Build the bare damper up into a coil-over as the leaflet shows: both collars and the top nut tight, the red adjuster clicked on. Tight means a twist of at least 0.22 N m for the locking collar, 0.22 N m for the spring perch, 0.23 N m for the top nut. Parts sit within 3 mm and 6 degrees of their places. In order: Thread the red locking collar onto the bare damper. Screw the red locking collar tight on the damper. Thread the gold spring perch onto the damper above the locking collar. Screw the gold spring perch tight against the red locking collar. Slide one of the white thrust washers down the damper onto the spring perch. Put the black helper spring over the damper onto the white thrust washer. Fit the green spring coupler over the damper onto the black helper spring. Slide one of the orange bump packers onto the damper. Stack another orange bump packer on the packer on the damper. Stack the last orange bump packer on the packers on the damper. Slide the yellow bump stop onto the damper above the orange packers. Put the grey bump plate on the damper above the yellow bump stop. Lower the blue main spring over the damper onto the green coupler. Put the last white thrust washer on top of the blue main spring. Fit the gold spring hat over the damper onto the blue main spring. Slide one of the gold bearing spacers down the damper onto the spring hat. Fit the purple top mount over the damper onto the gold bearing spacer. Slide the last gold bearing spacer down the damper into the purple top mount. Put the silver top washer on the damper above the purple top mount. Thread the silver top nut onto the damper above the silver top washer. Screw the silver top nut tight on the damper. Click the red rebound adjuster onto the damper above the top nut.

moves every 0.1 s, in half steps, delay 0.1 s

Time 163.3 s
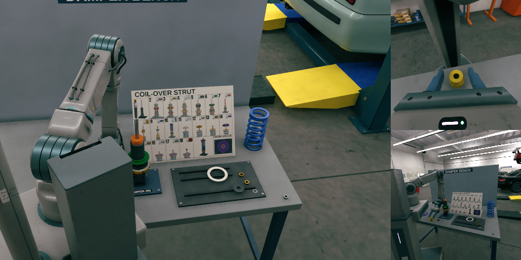C538 R439754457505558419400500494059e439631509

R500532500
R500528500
R500518500
hold
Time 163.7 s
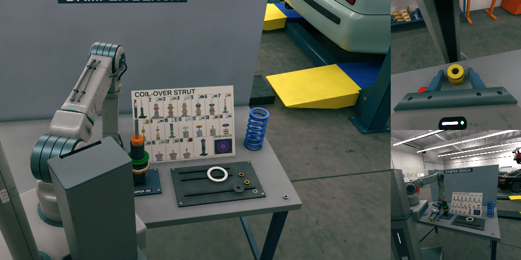C538 R439761457505558419400500494059e439639511

hold
R500500500500500500477
hold
hold
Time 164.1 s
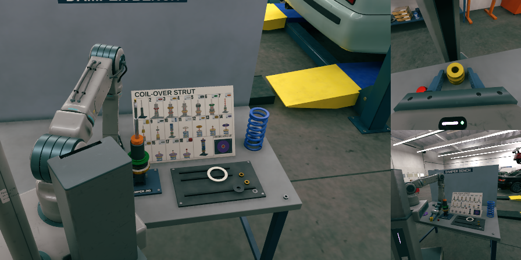C538 R439762457505558419400500494041e439639511

hold
R500494500500500500494
R499472502
R498446507500496500500
R495424524500486500500e479424480
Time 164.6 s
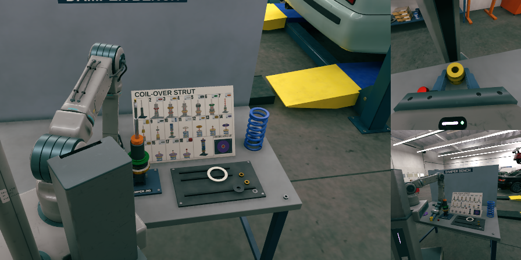C538 R439760457505558419400500494041e439637511

R492412543500474500500
R489408556500468500500
R488410561500466498500
R489408558498466499500
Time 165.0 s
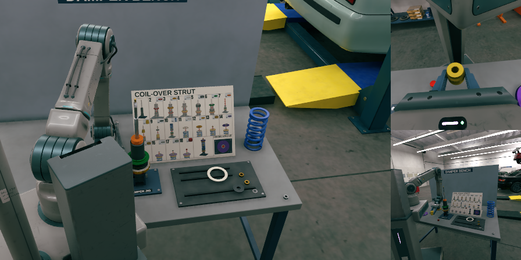C538 R437740467519559421403500476041e429615504

R491406556498466500500
R496402550498470500500
R498398544500474498500
R501396537500478498500e492430440
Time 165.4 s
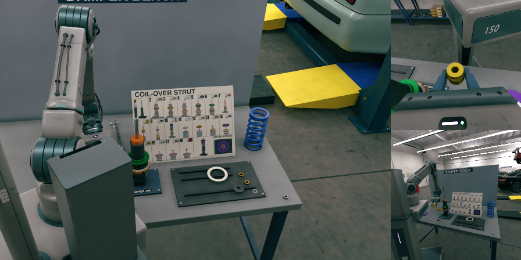C538 R436720478536559427411499455041e422599493

R502394533498480500500
R507394527498482500500
R510392522498486499500
R515392519500488498500
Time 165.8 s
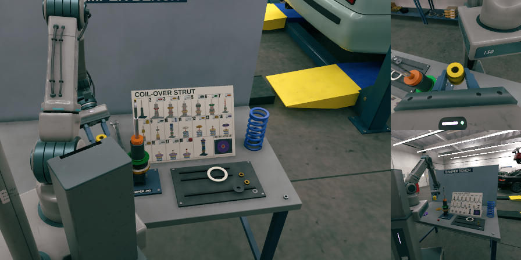C538 R436698484546559433418499443041e422585479

R522394522500488500500
R534398523498488500500
R543402527498488499500
R556410530500488498500
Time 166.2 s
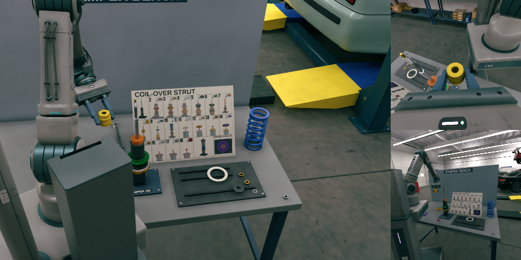C538 R442677489551559437423499436041e424576466

R567418531500488498500
R578430533498488499500
R580446532498488499500
R563484524500492500500
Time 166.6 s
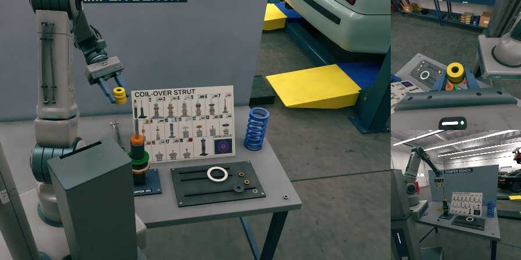C538 R454662495556558441428499431041e426573460

R539518515
R516524508
R505510503500498498500
hold
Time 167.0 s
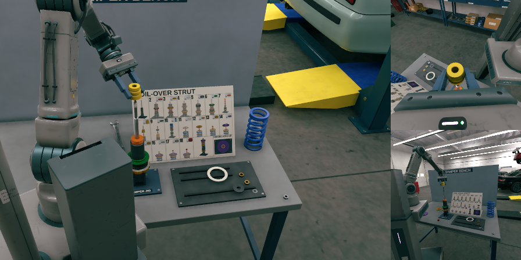C538 R463662498558558443430499428041e429574461

hold
R498522500
R498546500
R500562500e509518537
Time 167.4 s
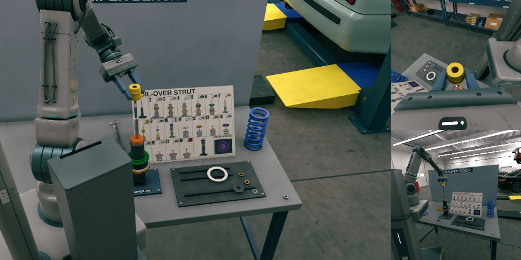C538 R463665498559558443431499428041e429575464

R500566500e511520538
R500556500
R500542500
R500544500
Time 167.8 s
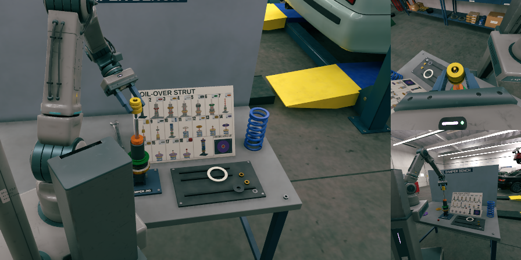C538 R463676498559558443431499428041e430578470

R500556500
R500570500
R500578500
R500580500
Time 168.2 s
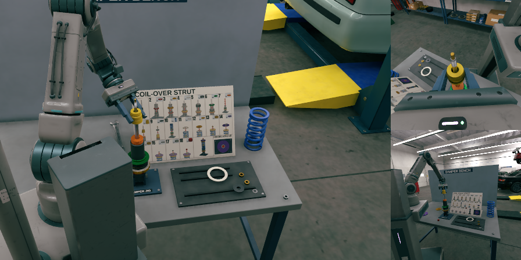C538 R463690498559558443431499428041e430586480

R500574500
R500554500
R500532500
R500514500
